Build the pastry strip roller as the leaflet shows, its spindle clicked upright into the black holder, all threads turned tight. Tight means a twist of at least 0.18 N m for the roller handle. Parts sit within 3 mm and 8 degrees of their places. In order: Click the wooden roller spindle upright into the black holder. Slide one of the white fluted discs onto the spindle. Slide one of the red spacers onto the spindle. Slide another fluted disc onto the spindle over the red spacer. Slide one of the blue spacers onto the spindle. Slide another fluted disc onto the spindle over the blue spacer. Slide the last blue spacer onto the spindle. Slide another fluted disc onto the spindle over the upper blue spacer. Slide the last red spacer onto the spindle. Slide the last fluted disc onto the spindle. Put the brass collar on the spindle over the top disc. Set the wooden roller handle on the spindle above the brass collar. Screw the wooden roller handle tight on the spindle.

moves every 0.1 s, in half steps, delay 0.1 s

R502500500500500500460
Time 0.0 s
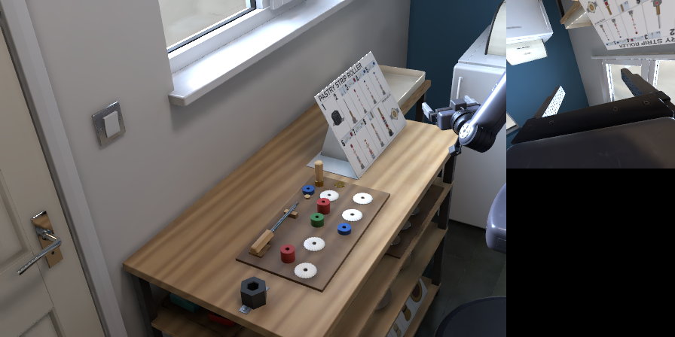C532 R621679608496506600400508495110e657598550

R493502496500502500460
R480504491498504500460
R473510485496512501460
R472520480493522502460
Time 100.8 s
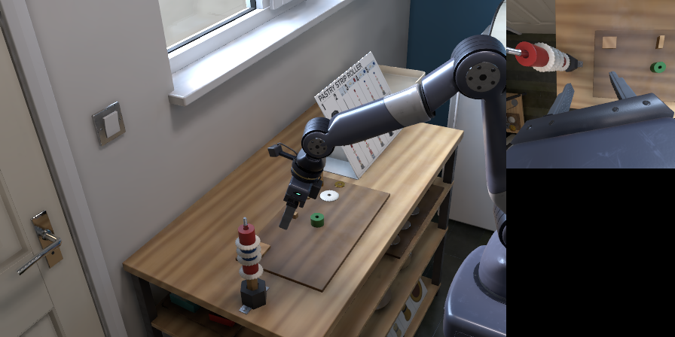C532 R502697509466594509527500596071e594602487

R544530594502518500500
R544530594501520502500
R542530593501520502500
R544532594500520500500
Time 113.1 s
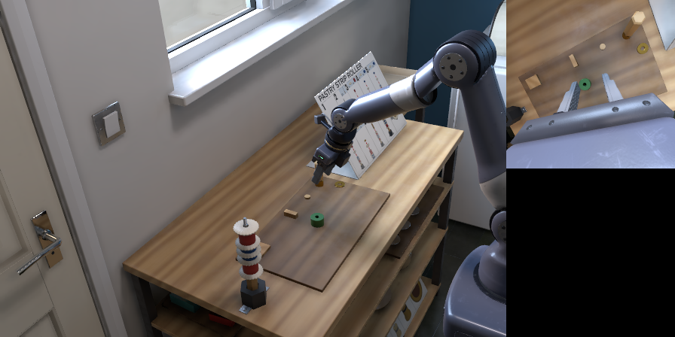C532 R527711571471592526567501574045e594607509

R544534586502520499500
R546536586500520500500
R545538584500520500500
R542542579502520500500
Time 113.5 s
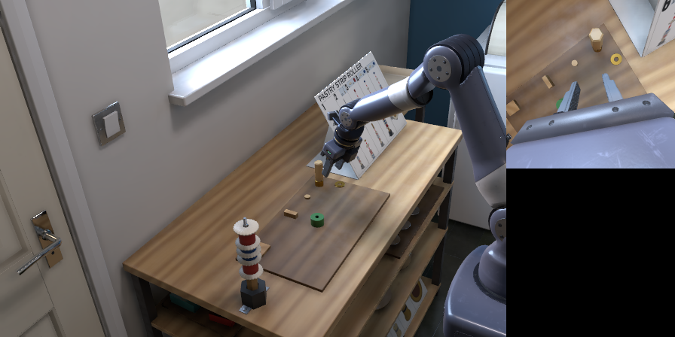C532 R536718588475592530576500565045e593613520

R533546566502516500500
R522544551502510500500
R513534530500506500500
R505524514
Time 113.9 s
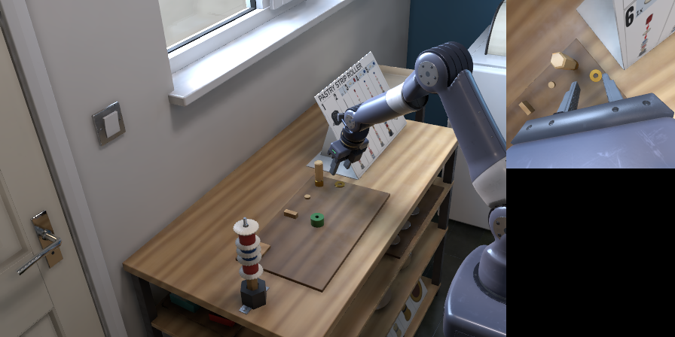C532 R544729605479592533584500554045e592621531

R501510504
hold
hold
hold
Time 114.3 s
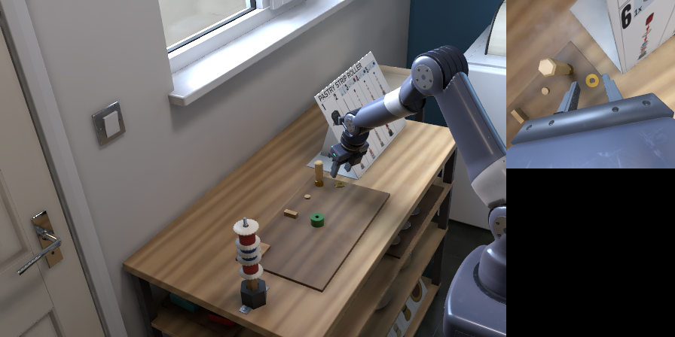C532 R544733607480592533585500553045e591623534

hold
hold
R500500498
R499500496
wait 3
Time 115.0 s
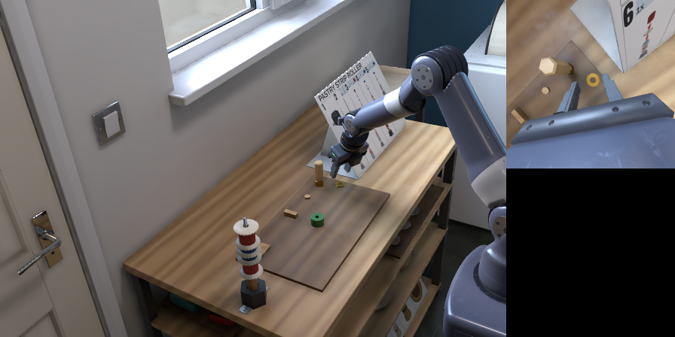C532 R544733606480592533585500553045e591623534

R500508502
R499522504
R498536508
R496540509
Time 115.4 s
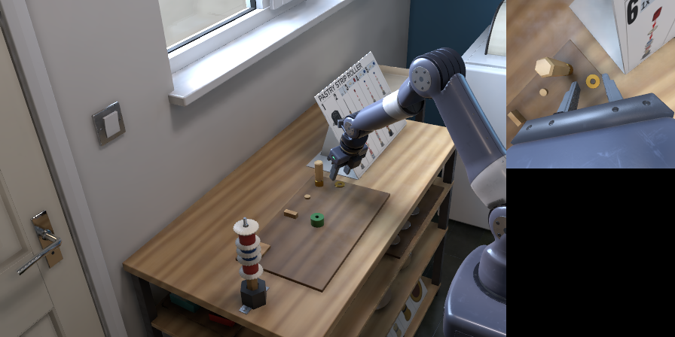C532 R543736607480592533585500553045e591625535

R497532505502502500500
R500520500
R502510499
hold
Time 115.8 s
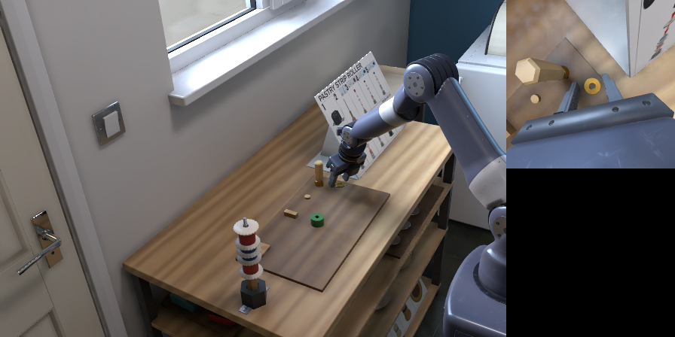C532 R543743608480592534585500552045e588629538

hold
R500498500500500500460
R500498498500500500460
R500498498500500500460
R502498499500500500465
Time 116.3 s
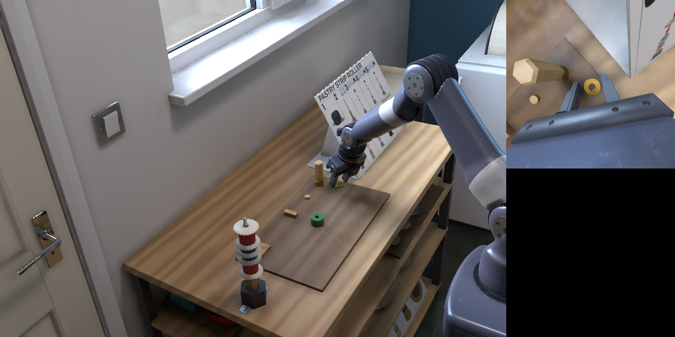C532 R543743608480592534585500552035e588629538

hold
hold
R500498500
hold
hold
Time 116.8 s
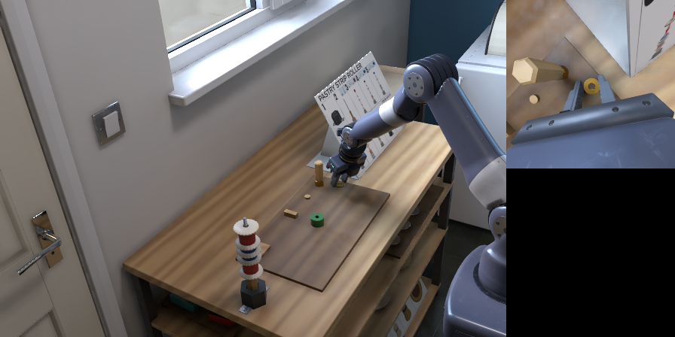C532 R543743608480592534585500552030e588629538

hold
R500482498
R498464493500498500500
R487444476500494500500
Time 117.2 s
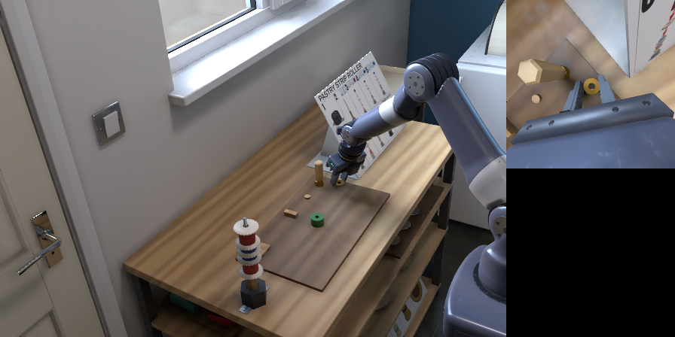C532 R543742609480592534585500552030e588629538

R478432457500490500500
R466430438500486500500
R459438426500482500500
R454446420500480500500
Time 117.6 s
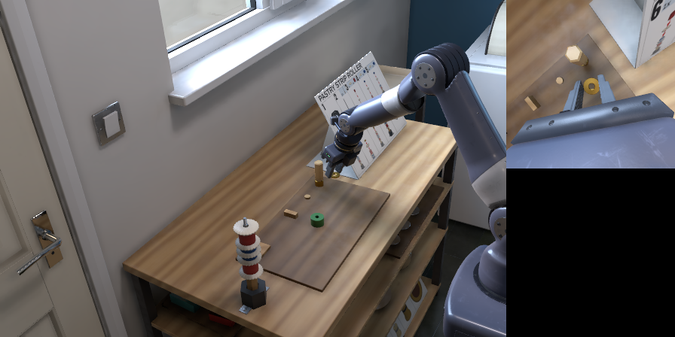C532 R538728600478592532582500558030e590620529

R454452420498480500500
R451452417498480500500
R451454417500480500500
R451456417500480502500
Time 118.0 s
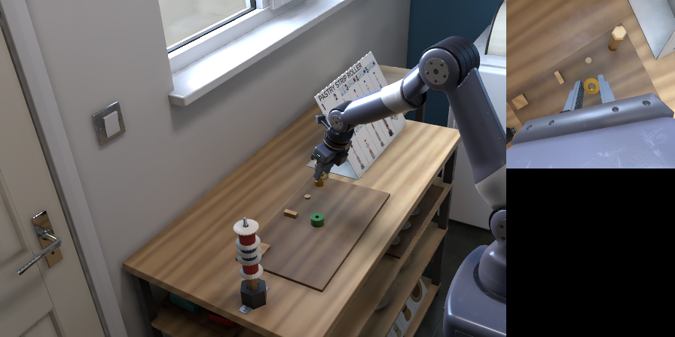C532 R526716580473592528571499571030e590612517

R451458415500480502500
R451458415500480500500
R453456416498480500500
R453456418498480500500
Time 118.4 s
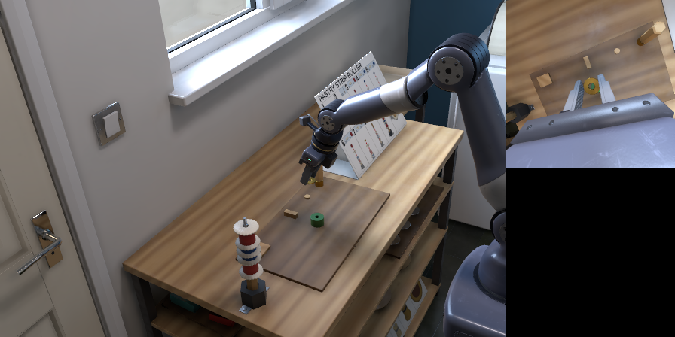C532 R515707561469592524559499581030e591607506

R451456415500478500500
R451458415500478500500
R453458418500480502500
R453458418498480501500
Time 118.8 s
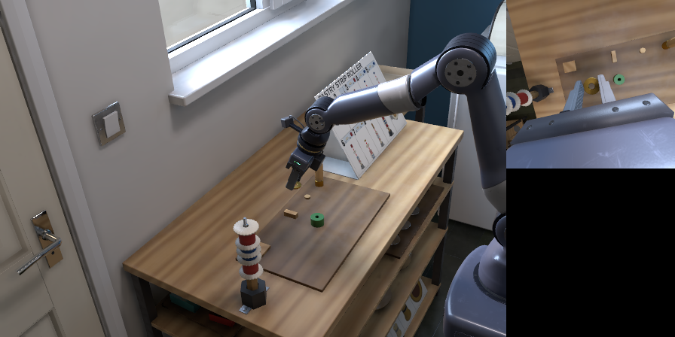C532 R505697542466592519545499589030e592605498

R453458418498480500500
R451458417500480500500
R450458413500480500500
R452460413500480500500
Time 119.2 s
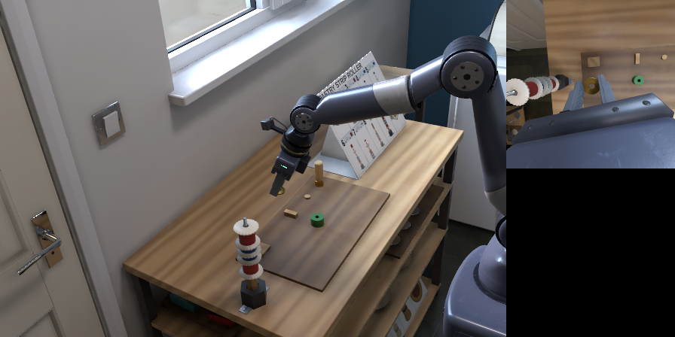C532 R494688523463592513531499595030e591604492

R451460415500480502500
R449462415500480502500
R451468415498482500500
R456480421498484500500
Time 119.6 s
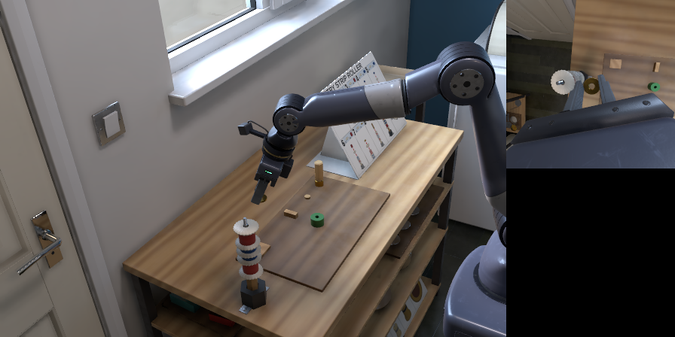C532 R484681507462592508519499598030e587605487

R465490435500488502500
R474498454
R486504474
R496504491
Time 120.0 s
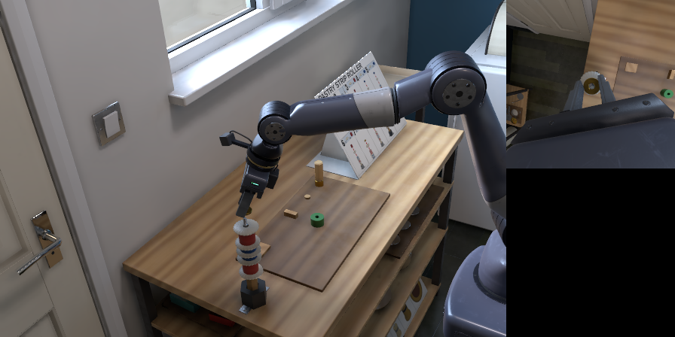C532 R476679491461592505510499599030e582607483

R500500498500498500500
hold
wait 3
R503496503
hold
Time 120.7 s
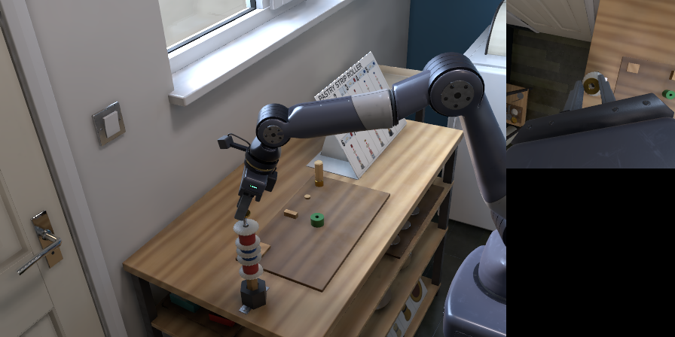C532 R475679491461592504509499600030e581608482

R503498503
hold
hold
hold
R504506501
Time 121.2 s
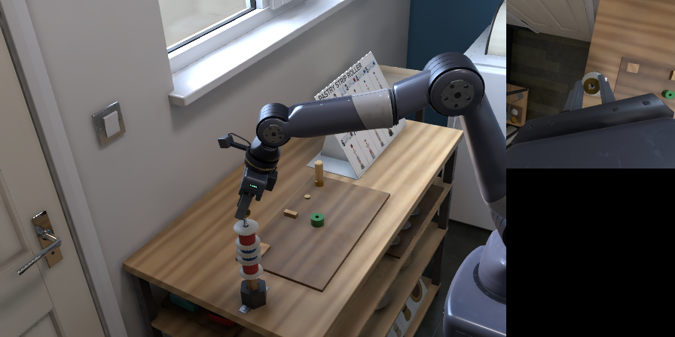C532 R475679491461592504509499600030e581608483

R506514500500500502500
R506518500
R504520501
R504524501
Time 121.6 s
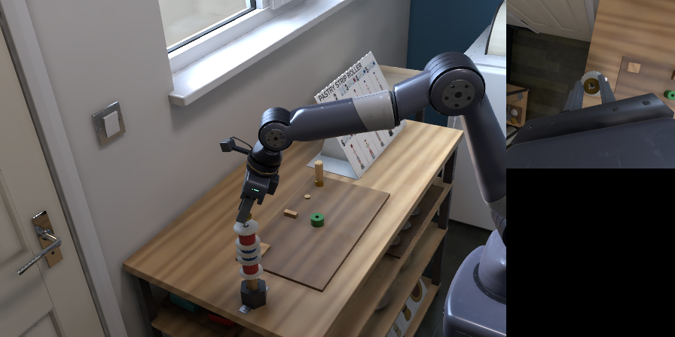C532 R476682491461592504509499600030e581608483

R504524501
R502516500
R502508500500500500515
R502504500
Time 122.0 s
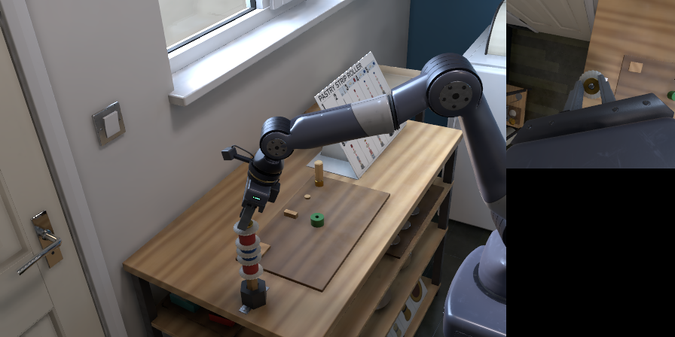C532 R476687491461592504509499600030e580608483

hold
hold
hold
hold
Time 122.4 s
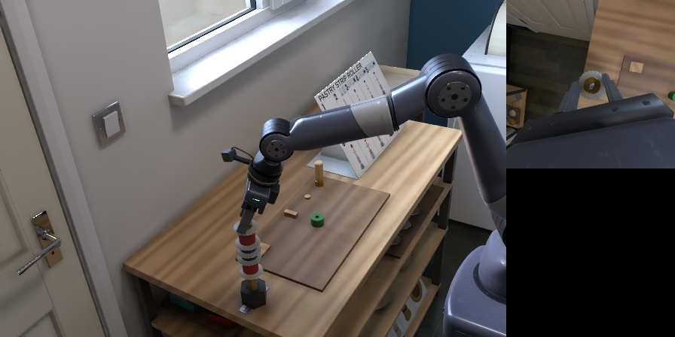C532 R476688491461592504509499600045e580608483

R516488502
R530480504
R547476518499498498500
R560478538499494496500
